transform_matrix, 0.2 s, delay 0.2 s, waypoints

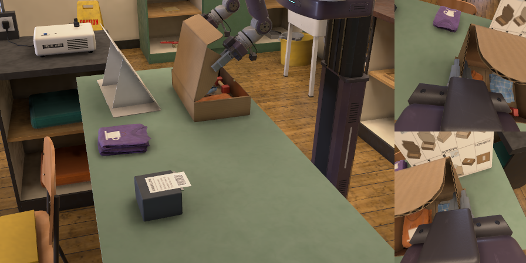R 490 -183 213, 79 0 -62, -1 -100 -2, 7. L 476 164 211, 78 5 -62, 7 -100 1, 7. Base. Camera 910 1769 815, -20 -86 -47, -97 23 -1
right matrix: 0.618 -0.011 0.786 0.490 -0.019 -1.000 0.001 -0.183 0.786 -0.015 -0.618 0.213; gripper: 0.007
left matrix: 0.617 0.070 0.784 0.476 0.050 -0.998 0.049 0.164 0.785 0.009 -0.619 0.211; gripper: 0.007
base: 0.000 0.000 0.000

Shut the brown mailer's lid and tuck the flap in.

right matrix: 0.488 -0.032 0.872 0.467 -0.043 -0.999 -0.013 -0.181 0.872 -0.032 -0.489 0.195; gripper: 0.004
left matrix: 0.484 0.093 0.870 0.454 0.064 -0.995 0.070 0.160 0.873 0.022 -0.488 0.194; gripper: 0.005
